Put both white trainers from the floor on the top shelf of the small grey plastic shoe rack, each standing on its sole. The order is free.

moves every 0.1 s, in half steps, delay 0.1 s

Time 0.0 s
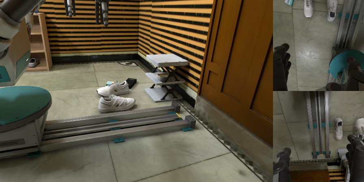C524 R458516493500600500471500596126t500425645i523574647m500574647r477574647e442473410 L393511573500600500529500404126t500576645i523426647m500426647r477426647e326487607

hold
B501500503
B504500509
B508500518
B512500528
B516499537
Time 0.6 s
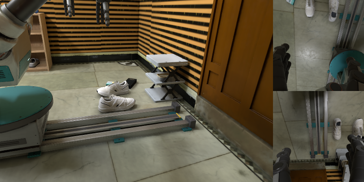C524 R459516498500600500467500595126t500425645i523574647m500574647r477574647e445473414 L391511576500600500533500406126t500576645i523426647m500426647r477426647e323487607

B520498545
B524498552
B528497559
B530495565
B532493570
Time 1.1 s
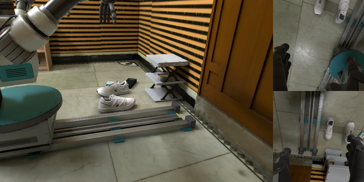C524 R462516525500600500450500586126t500425645i523574647m500574647r477574647e463473437 L379511587500600500551500414126t500576645i523426647m500426647r477426647e308487606

B534491574
B536488578
B536485579
B535483580
B534482579
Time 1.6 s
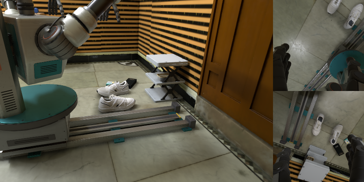C524 R459516557500600500429500570126t500425645i523574647m500574647r477574647e484473477 L363511596500600500571500430126t500576645i523426647m500426647r477426647e287487594

B533480578
B530478576
B526478572
B523479567
B520479562
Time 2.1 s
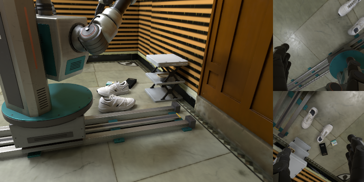C524 R447516588500600500410500544126t500425645i523574647m500574647r477574647e496473516 L344511595500600500590500456126t500576645i523426647m500426647r477426647e274487571

B517480556
B514483548
B510486540
B507489532
B505492523
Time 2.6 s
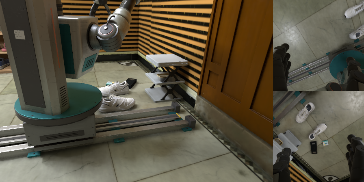C524 R436516600500600500404500526126t500425645i523574647m500574647r477574647e498473541 L334511587500600500596500474126t500576645i523426647m500426647r477426647e269487550

B503495514
hold
hold
R501504498 B500500500
R504524491500504500500
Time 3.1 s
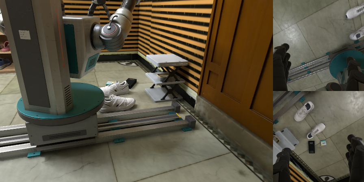C524 R434516602500600500403500523126t500425645i523574647m500574647r477574647e497473547 L332511586500600500597500477126t500576645i523426647m500426647r477426647e269487544

R507546483500510500500
R510570475500516500500
R513586468500520500500e539512491
R514594463500520500500e537512490
R514596463500520500500e535516496
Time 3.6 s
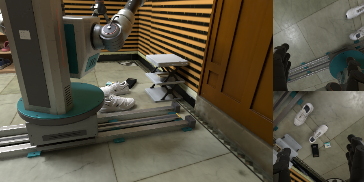C524 R437533596500600500406500535126t500425645i523574647m500574647r477574647e505475546 L332511586500600500597500477126t500576645i523426647m500426647r477426647e269487544

R516598464499520502500e533520499
R516596464499520502500e528520498
R515596462500520500500
R514596463500522500500
R516596464500520500500
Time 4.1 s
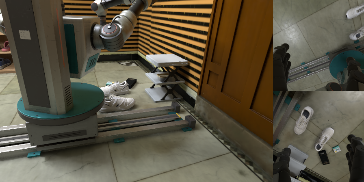C524 R441560586500600500415500553126t500425645i523574647m500574647r477574647e513481545 L332511586500600500597500477126t500576645i523426647m500426647r477426647e269487544

R516596464500520500500e513524509
R514594463499520502500e509524511
R514596463499520502500e508530516
R516596464500520500500
R516596464500520500500
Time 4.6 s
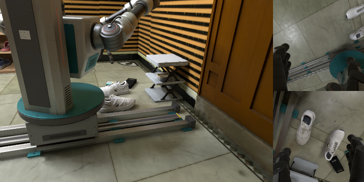C524 R445587576500600500427500569126t500425645i523574647m500574647r477574647e516488549 L332511586500600500597500477126t500576645i523426647m500426647r477426647e269487544

R514596463500522500500
R514596463502522501500
R514596463502520501500e522586521
R516596464500520500500e541624512
R516596464500520500500e546640501
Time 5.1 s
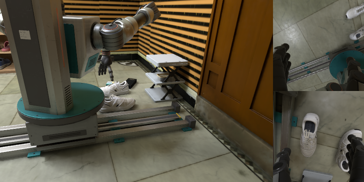C524 R449614566500600500442500582126t500425645i523574647m500574647r477574647e519506555 L332511585500600500597500477126t500576645i523426647m500426647r477426647e269487544

R516596464502520501500e544640487
R516594464502520501500e535638476
R513588468500518500500e532628466
R510568475500514500500e522600466
R508546481501510498500e517572470
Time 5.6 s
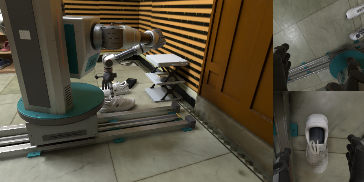C524 R453639556500600499458501591126t500425645i523574647m500574647r477574647e530543551 L332511586500600500597500477126t500576645i523426647m500426647r477426647e269487544

R504524491
R501508496502502501500
R500500500
R500500500500500500500
R500498500
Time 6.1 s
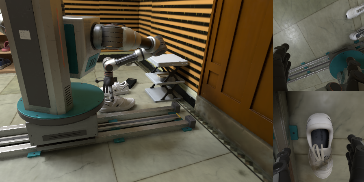C524 R453644554500600500462500592126t500425645i523574647m500574647r477574647e532553547 L332511586500600500597500477126t500576645i523426647m500426647r477426647e269487544

R500488500e499488502 L500490500e500490500
R499474502e500472500 L500472500e500472500
R499460502e500460500 L500460500e500460500
R500456500e500456500 L500456500e500458500
R500460500e500460500 L500460500e500460500
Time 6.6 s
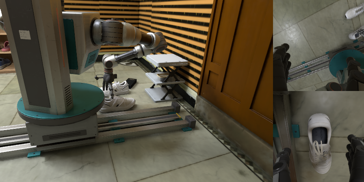C524 R453637555500600500462500592126t500425645i523574647m500574647r477574647e532548547 L332504586500600500597500477126t500576645i523426647m500426647r477426647e269482544

R500472500e500470500 L500472500e498470499
Le498486499
hold
hold
R500498500
hold
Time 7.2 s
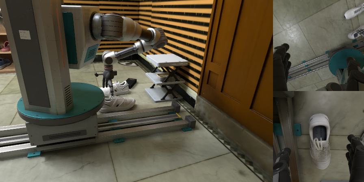C524 R453632554500600500462500592126t500425645i523574647m500574647r477574647e532541547 L332499586500600500597500477126t500576645i523426647m500426647r477426647e269476544

R503504502t500503500i500497500m500497500r500497500
R513522507t500509500i500491500m500491500r500491500
R525544510t500511500i500488500m500488500r500488500
R529568514t500510499i500489499m500489499r500489499e515552466
R528584513t500508499i500496499m500496499r500496499
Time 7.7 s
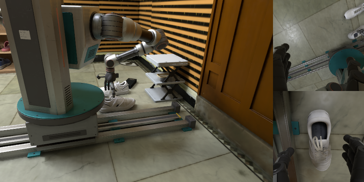C524 R457639556500600500462500592111t500434646i523563647m500563647r477563647e533543545 L332499586500600500597500477126t500576645i523426647m500426647r477426647e269476544

R520586507t500504500i500501500m500501500r500501500
R509576504502498501500t500503502i500496501m500496501r500496501
R503558502t500497500i500497500m500497500r500497500e491544481
R500538500t500501500i500500499m500500499r500500499e496540478
R501518498t500509500i500496500m500496500r500496500e499524484
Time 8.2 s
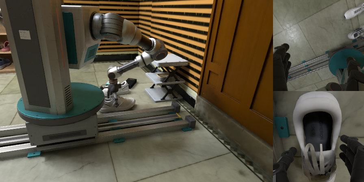C524 R460659558500600500461500592102t500438646i523557647m500557647r477557647e533558539 L332499586500600500597500477126t500576645i523426647m500426647r477426647e269476544

Rt500502499i500499500m500499500r500499500 L500500500
Rt500504500i500497501m500497501r500497501
Rt500498499i500501500m500501500r500501500
Rt500501500i500497500m500497500r500497500
Rt500506500i500491500m500491500r500491500
Rt500511500i500489500m500489500r500489500
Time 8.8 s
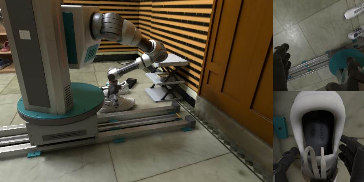C524 R460660558500600500461500592096t500442645i523556647m500556647r477556647e533561537 L332499586500600500597500477126t500576645i523426647m500426647r477426647e269475544

Rt500510500i500489500m500489500r500489500
Rt500508500i500489500m500489500r500494500
Rt500506500i500502500m500489500r500502500
Rt500501500i500499500m500499500r500498500
Rt500512500i500494500m500496500r500492500
Rt500522498i500487499m500490499r500487499
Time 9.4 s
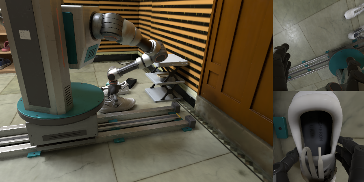C524 R460660558500600500461500592075t500450645i523545647m500543647r477546647e533560537 L332499586500600500597500477126t500576645i523426647m500426647r477426647e269475544

Rt500523498m500489499r500488499
R499494502t500526496i500484498m500484498r500484498
R500472503i500483498m500484498r500483498
R504446505t500525496m500484498
R507424510501502498500
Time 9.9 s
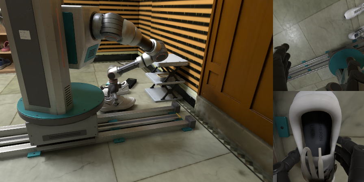C524 R461656558500600500461500592068t500455645i523541647m500540647r477542647e533559537 L332499586500600500597500477126t500576645i523426647m500426647r477426647e269476544

R513410517
R521404525498502499500e525432506
R527404531498504499500e525428503
R529404535e523430499
R532404538500504500500e526430491
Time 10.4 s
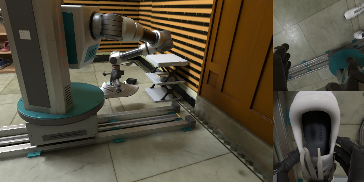C524 R466631564500600500463500593066t500455645i523539647m500538647r477540647e540544537 L332499586500600500597500477126t500576645i523426647m500426647r477426647e269475544

R532404541500504500500e521430491
R531406539500504500500e517434490
R532406538e517434487
R532406538498504499500
R534404539
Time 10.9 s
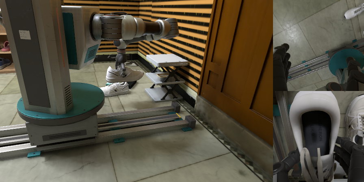C524 R475605575500600500466500594065t500455645i523539647m500538647r477540647e546526534 L332500586500600500597500477126t500576645i523426647m500426647r477426647e269476544

R532404541500504500500
R534406539500504500500
R535408540501504498500
R537410544501504498500e496452495
R542414548498504499500e495452496
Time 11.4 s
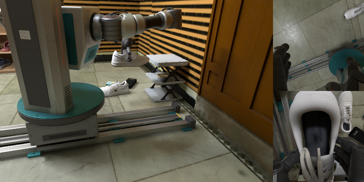C524 R484580586500600501470499595065t500455645i523539647m500538647r477540647e549512530 L332499586500600500597500477126t500576645i523426647m500426647r477426647e269476544

R550426551
R553444550501502498500
R547470541
R537488531
R520498517
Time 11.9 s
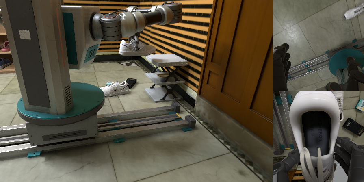C524 R497565598500600500472500596065t500455645i523539647m500538647r477540647e548504529 L332499586500600500597500477126t500576645i523426647m500426647r477426647e269476544

hold
hold
hold
R502498501
R517498514
